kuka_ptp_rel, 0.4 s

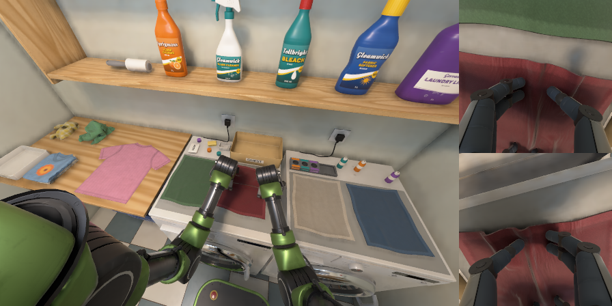R joints -26 16 97 -20 -78 -151, 574 -21 20, 0 0 -100, -100 9 0, 34, tips 0 -26 145, 12 24 146, -12 24 146. L joints -10 10 105 -9 -76 -167, 576 148 20, 0 0 -100, 100 6 0, 35, tips 0 27 145, 12 -25 146, -12 -25 146. Torso joints 600. Base. Camera 110 22 757, 66 19 -73, 27 -96 0

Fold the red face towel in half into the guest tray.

R: GRIP(3.8)
R: SET_thumb({thumb_x 0.0, thumb_y 23.3, thumb_z -7.9})
R: SET_index({index_x 0.0, index_y -18.8, index_z -5.5})
R: SET_middle({middle_x 0.0, middle_y -19.2, middle_z -5.5})
L: GRIP(0.0)
L: SET_thumb({thumb_x 0.0, thumb_y -28.0, thumb_z -9.9})
L: SET_index({index_x 0.0, index_y 23.7, index_z -6.2})
L: SET_middle({middle_x 0.0, middle_y 23.4, middle_z -6.1})
